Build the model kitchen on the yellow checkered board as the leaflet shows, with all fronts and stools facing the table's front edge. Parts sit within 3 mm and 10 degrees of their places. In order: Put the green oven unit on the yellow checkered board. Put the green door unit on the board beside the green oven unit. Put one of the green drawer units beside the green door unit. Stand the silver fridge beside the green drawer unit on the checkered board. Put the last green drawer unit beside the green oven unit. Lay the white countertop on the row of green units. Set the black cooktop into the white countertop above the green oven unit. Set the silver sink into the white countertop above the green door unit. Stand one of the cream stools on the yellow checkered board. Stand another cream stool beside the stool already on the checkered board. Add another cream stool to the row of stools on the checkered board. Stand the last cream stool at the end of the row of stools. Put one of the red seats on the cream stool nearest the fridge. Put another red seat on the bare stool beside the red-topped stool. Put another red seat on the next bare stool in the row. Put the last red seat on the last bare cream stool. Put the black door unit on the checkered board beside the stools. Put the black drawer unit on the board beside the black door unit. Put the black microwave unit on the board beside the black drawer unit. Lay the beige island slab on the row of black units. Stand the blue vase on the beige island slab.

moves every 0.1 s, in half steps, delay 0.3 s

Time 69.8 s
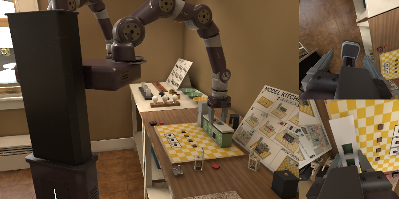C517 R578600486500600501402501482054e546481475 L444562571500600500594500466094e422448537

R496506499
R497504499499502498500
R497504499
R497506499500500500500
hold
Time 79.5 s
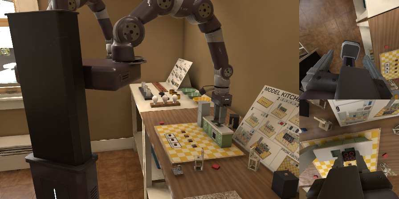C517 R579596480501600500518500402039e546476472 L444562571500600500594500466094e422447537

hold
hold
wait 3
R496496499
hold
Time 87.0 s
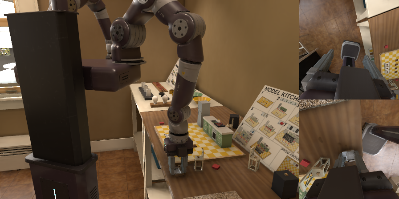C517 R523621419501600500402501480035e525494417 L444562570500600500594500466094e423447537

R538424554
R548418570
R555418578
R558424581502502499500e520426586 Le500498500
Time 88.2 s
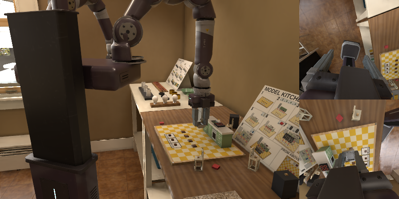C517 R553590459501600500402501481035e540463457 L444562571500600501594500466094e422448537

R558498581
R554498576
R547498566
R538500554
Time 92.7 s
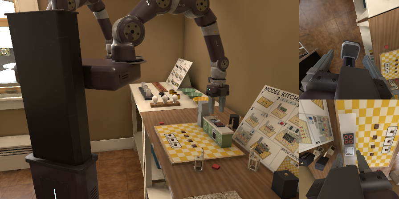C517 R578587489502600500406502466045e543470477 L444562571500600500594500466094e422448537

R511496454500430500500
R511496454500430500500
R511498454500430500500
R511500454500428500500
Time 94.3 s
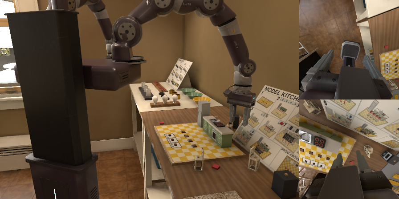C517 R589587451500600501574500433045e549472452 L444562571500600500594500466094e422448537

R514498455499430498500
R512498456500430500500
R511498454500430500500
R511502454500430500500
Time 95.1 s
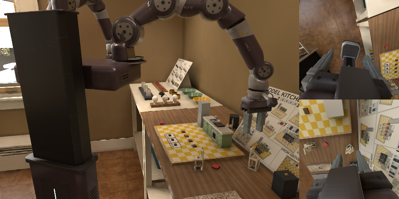C517 R595587432500600500595500530045e550477440 L444562571500600500594500466094e422448537

R500540487499482498500
R500524494499492498500
R499510498
hold
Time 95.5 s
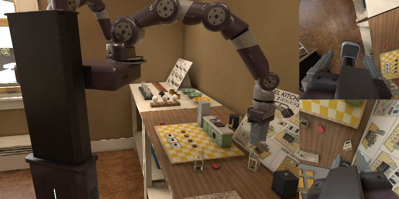C517 R597596425500600500579500561045e552486436 L444562571500600500594500466094e422448537

R498498501500500500500
hold
hold
hold
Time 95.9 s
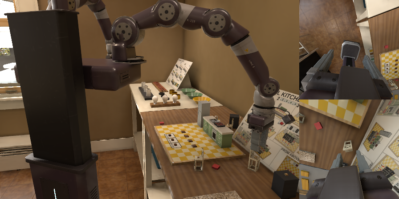C517 R597600425501600500577500564045e552490436 L444562571500600500594500466094e422448537

R495514498500498500500
R495532498500496500500
R495548498
R499550498
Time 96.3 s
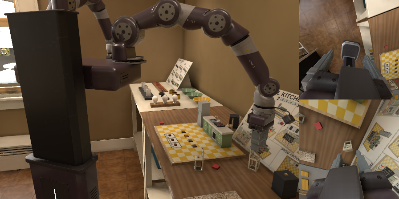C517 R597600425500600500577500564045e552490436 L444562571500600500594500466094e422448537

R497548499
R497538499
R497524499
R497512499
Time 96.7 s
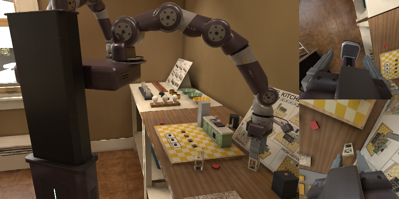C517 R597609425500600500576500565045e553499435 L444562571500600500594500466094e422448537

hold
hold
hold
R498498501499500498473
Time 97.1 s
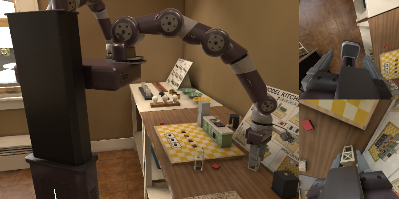C517 R597615424500600500576500565045e552505435 L444562571500600500594500466094e422448537

hold
hold
hold
hold
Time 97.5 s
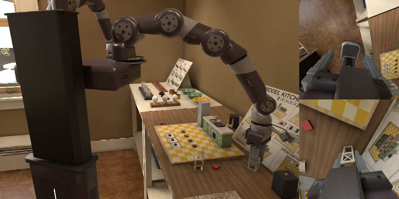C517 R597615425501600499576500565029e552505435 L444562571500600500594500466094e422448537

hold
R492482501500504500500
R483466506500508500500
R466448518501520502500
R448438533501536502500
R430450548501550502500
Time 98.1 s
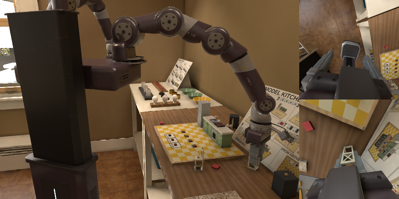C517 R597613425501600499577500564029e552503436 L444562571500600500594500466094e422448537

R416474557501560502500
R411490567503564501500
R413496571503566501500
R416498574501568502500
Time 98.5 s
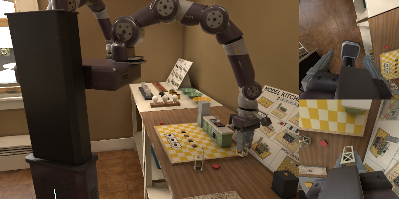C517 R585604433501600499592499540029e551487439 L444562571500600500594500466094e422448537

R420498579501568502500
R424498584501566502500
R428498585503566501500
R431500588503566501500
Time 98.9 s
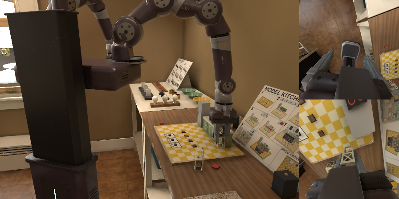C517 R569603449501600499600499492029e548479449 L444562571500600500594500466094e422448537

R436500590500568500500
R446498593500566500500
R452496598503566501500
R455498601503566501500
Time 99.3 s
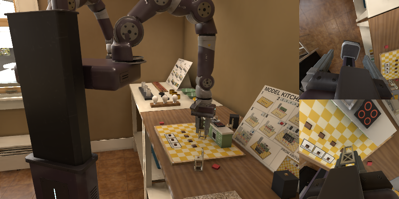C517 R554603468501600500584499447029e545477464 L444562571500600500594500466094e422448537

R461498599503564501500
R468504590502558499500
R476510576502548499500
R484520557504536501500
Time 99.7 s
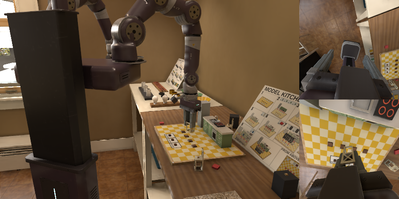C517 R544603489501600499550499413029e537477483 L444562571500600500594500466094e422448537

R490528537504524501500
R494524519502512499500
R496514508
R499506503
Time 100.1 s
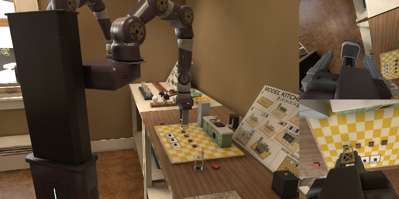C517 R540607503501600500520500402029e532479497 L444562571500600500594500466094e422448537

hold
hold
hold
hold
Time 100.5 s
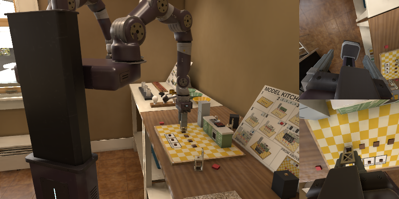C517 R540610505501600500517500402029e531483499 L444562571500600500594500466094e422448537

R498502501
R496506501
R496506501503500501500
R497506499
R497504497
R497504499
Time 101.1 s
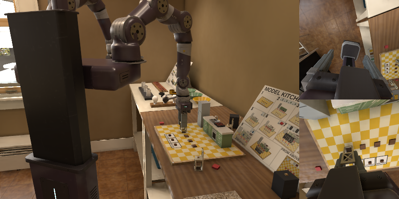C517 R540611506501600500517500402029e531484499 L444562571500600500594500466094e422448537

R498504501
R497504499
R497502499
hold
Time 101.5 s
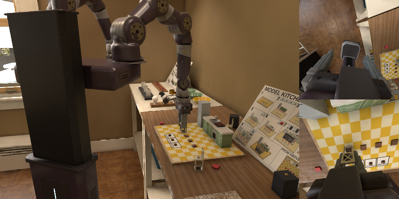C517 R540612506501600501517501402029e531486498 L444562571500600500594500466094e422448537

hold
R497500499500500500513
R497498499
hold
hold
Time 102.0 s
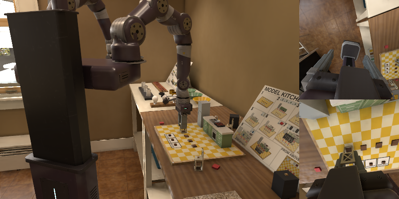C517 R540613506501600501518501402029e531487498 L444562571500600500594500466094e422448537

hold
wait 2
R499484498500500500504
R499464498
R497438499
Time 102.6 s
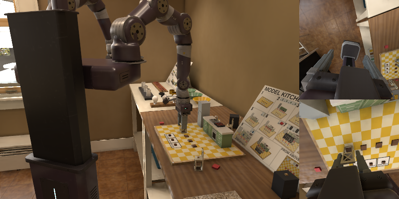C517 R540613506501600501517501402042e531486498 L444562571500600500594500466094e422448537

R497420499
R497420497
R495434493500502500500
R496460478
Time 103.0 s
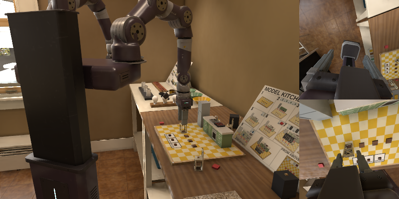C517 R540604506501600501518501402046e531479498 L444562571500600500594500466094e422448537

R498484458498504501500
R499496430498508501500
R500498409500510500500
R502498391500512500500
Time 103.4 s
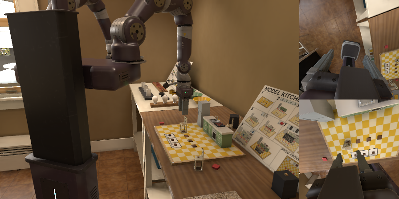C517 R540592503501600502517501401046e531466496 L444562571500600500594500466094e422448537

R501498381498512501500
R500500379498512501500
R502500379497514499500
R502500380497514499500
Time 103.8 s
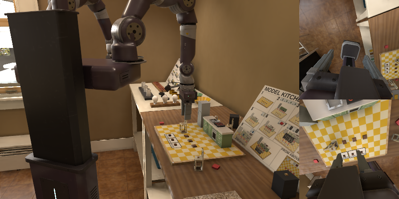C517 R541592483501600502509502400046e530466480 L444562570500600500594500466094e422448537

R502498380498514501500
R502498380498512501500
R502500385497512499500
R502504397496512499500
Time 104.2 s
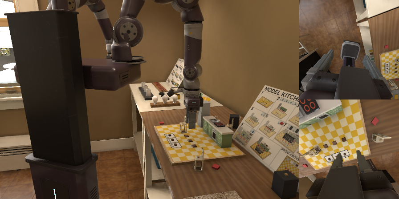C517 R542592458501600502500502400046e530466459 L444562571500600500594500466094e422448537

R499508413496510501500
R499522437498506501500
R498536458497504499500
R497536480
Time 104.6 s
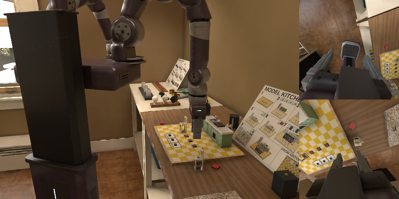C517 R542592435501600501491501400046e530466439 L444562570500600500594500466094e422448537

R497524492
R497510499
hold
hold
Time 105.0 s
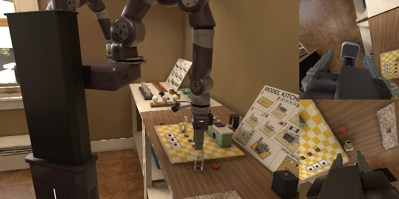C517 R542599427501600500489501401046e532472431 L444562570500600500594500466094e422448537

hold
hold
R499512498
R499526498
R497538499
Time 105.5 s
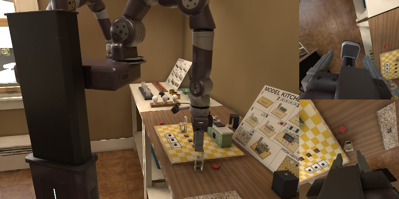C517 R542600427501600500489500401046e532473431 L444562571500600500594500466094e422448537

R497540499
R496542499
R497538499
R499530498
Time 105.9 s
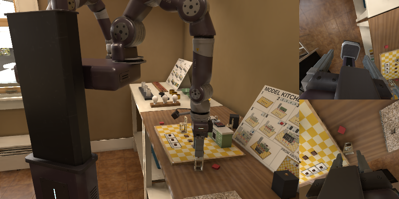C517 R542606427500600500489500401046e533478431 L444562571500600500594500466094e422448537

R498524501
R498514501
R497506499
R499500498
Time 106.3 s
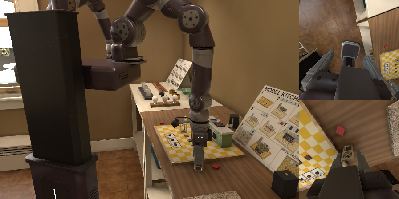C517 R542614427501600500489500401046e533487431 L444562571500600500594500466094e422448537

hold
hold
R497500499500500500472
hold
R498498501
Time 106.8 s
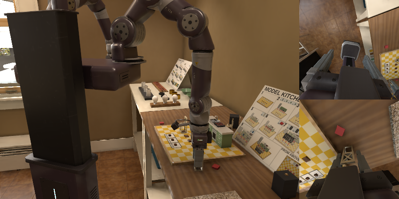C517 R542616427501600500489500401046e532489431 L444562571500600500594500466094e422448537

hold
hold
R497498499
hold
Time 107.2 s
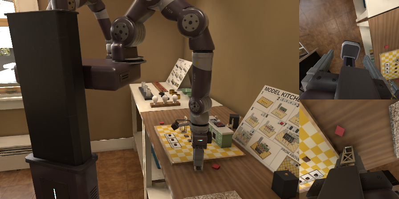C517 R542616427501600500489500401029e533489431 L444562571500600500594500466094e422448537

hold
R497484499
R498468501
R498452511
R497446527500498500500
R495460553500494500500
R495480576501490502500
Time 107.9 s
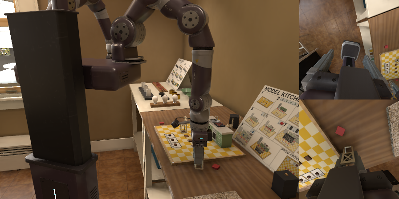C517 R542613427501600500489500401029e532486431 L444562570500600500594500466094e422448537

R494494598501486502500
R497498611502486499500
R495498618502484499500
R495498618504484499500
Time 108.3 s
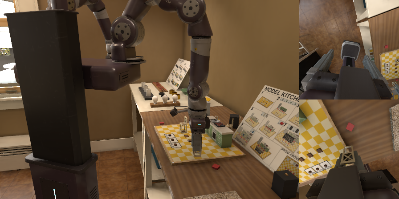C517 R542605437501600499493499400029e533478440 L444562570500600501594500466094e422448537

R498498620504484501500
R497498618504486501500
R498498609503486501500
R498500596502488499500
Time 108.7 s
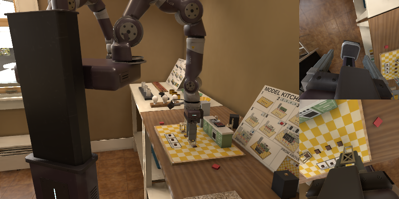C517 R542605462501600499504499400029e533478461 L444562571500600500594500466094e422448537

R496510573502490499500
R497520552504492499500
R500522530
R498518513
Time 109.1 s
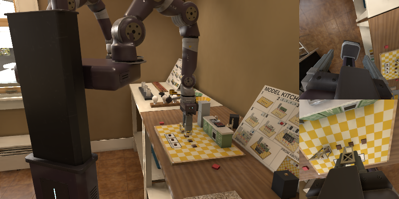C517 R542605485501600499513499401029e533478481 L444562571500600501594500466094e422448537

R499510504
hold
hold
hold
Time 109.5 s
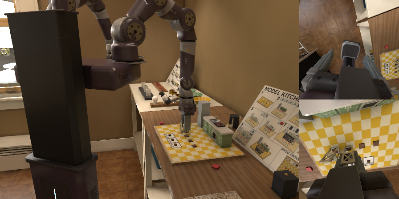C517 R542610492501600501517500401029e532483487 L444562571500600500594500466094e422447537

hold
R497502499
R497506499
R497506499
R496504499
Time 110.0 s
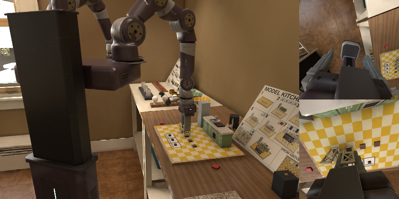C517 R542610493501600501517501401029e532484487 L444562571500600500594500466094e422448537

R497504499
R497504499
R497504499
R497504499
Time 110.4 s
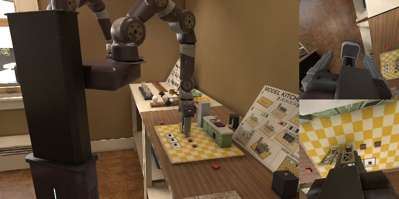C517 R542612493501600501517501401029e532485487 L444562571500600500594500466094e422448537

hold
hold
R497500499500500500513
hold
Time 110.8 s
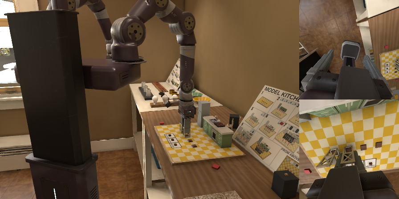C517 R542613493501600501517501401029e532487487 L444562571500600500594500466094e422448537

R497498499
hold
hold
hold
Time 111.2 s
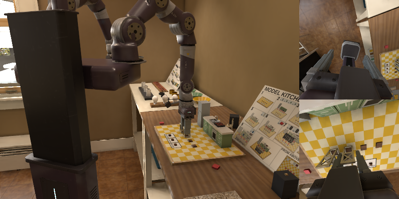C517 R542613493501600501517501401042e532487487 L444562571500600500594500466094e422448537

R499484498
R499464498
R497438499
R495418498
R497410497
